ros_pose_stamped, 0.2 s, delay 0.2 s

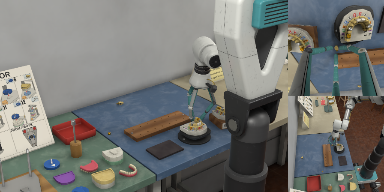R 451 -209 35, 12 0 -99, 59 80 7, 27, tips 0 -20 200, 17 10 199, -17 10 200. Base. Camera -753 878 869, 74 -52 -42, -58 -82 -1
pose: {position: {x: 0.4510, y: -0.2089, z: 0.0350}, orientation: {x: 0.315, y: 0.947, z: 0.020, w: 0.055}}
gripper: {position: 0.0271}
thumb: {thumb_x: 0.0000, thumb_y: -0.0200, thumb_z: 0.1997}
index: {index_x: 0.0172, index_y: 0.0100, index_z: 0.1995}
middle: {middle_x: -0.0174, middle_y: 0.0097, middle_z: 0.1998}
base: {forward: 0.0000, left: 0.0000, turn_left: 0.000}

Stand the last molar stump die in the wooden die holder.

pose: {position: {x: 0.4568, y: -0.2099, z: 0.0414}, orientation: {x: 0.436, y: 0.899, z: 0.013, w: 0.028}}
gripper: {position: 0.0273}
thumb: {thumb_x: 0.0000, thumb_y: -0.0200, thumb_z: 0.1996}
index: {index_x: 0.0173, index_y: 0.0103, index_z: 0.1996}
middle: {middle_x: -0.0176, middle_y: 0.0099, middle_z: 0.1998}
base: {forward: 0.0000, left: -0.0001, turn_left: 0.000}
